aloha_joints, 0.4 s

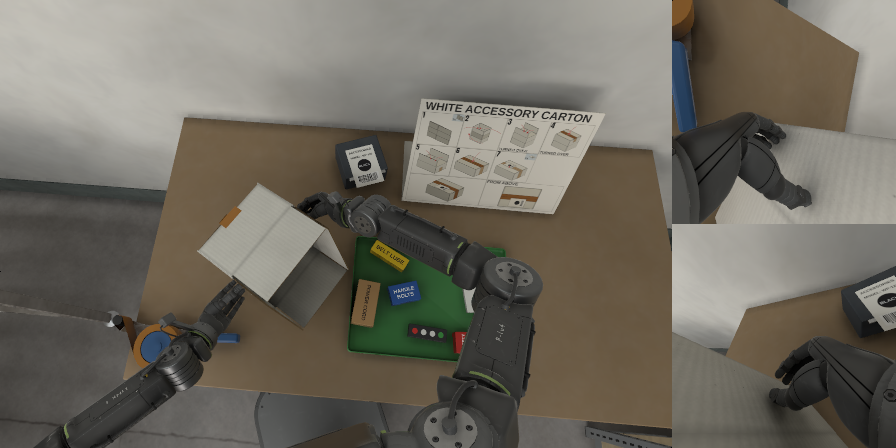R joints 42 47 -69 86 81 -23 73, 553 -129 167, 1 91 -42, 84 -24 -49, 13, tips 12 26 105, 18 51 105, 3 51 105, -11 52 102, -23 54 92. L joints 24 48 -74 115 -9 -33 -153, 431 51 168, 54 -84 -2, -34 -24 91, 72, tips 13 4 104, 18 -81 105, 3 -82 106, -11 -81 102, -23 -81 89. Torso joints 850. Base. Camera 211 -116 1066, 31 -9 -95, -30 -95 0
[0.420, 0.839, -1.297, 2.009, -0.155, -0.567, -2.674, 0.89, 0.013, 0.004, 0.104, 0.018, -0.081, 0.105, 0.003, -0.082, 0.106, -0.011, -0.081, 0.102, -0.023, -0.081, 0.089, 0.726, 0.821, -1.208, 1.496, 1.416, -0.396, 1.274, 0.16, 0.012, 0.026, 0.105, 0.018, 0.051, 0.105, 0.003, 0.051, 0.105, -0.011, 0.052, 0.102, -0.023, 0.054, 0.092, 0.850, 0.000, 0.000, 0.000]

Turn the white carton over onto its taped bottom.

[0.652, 0.889, -1.487, 1.961, 0.328, -0.379, -2.691, 0.86, 0.014, 0.001, 0.105, 0.018, -0.081, 0.105, 0.003, -0.083, 0.106, -0.011, -0.080, 0.102, -0.023, -0.082, 0.089, 0.681, 0.837, -1.205, 1.545, 1.268, -0.363, 1.424, 0.34, 0.013, 0.011, 0.106, 0.018, 0.052, 0.105, 0.003, 0.052, 0.105, -0.011, 0.052, 0.102, -0.023, 0.055, 0.092, 0.850, 0.000, 0.000, 0.000]
